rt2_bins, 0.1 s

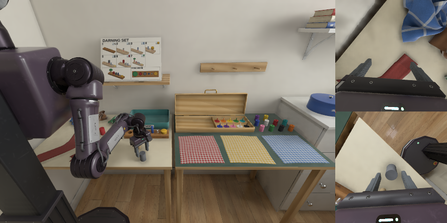R 223 -348 861, 0 0 -100, -74 67 0, 57. L 495 248 883, 0 0 -100, 67 -74 0, 110. Base. Camera -435 -520 1482, 88 3 -48, 2 -100 -2

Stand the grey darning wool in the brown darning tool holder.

0 128 128 123 128 128 128 122 128 128 128 128 128 128 0 128 128 128
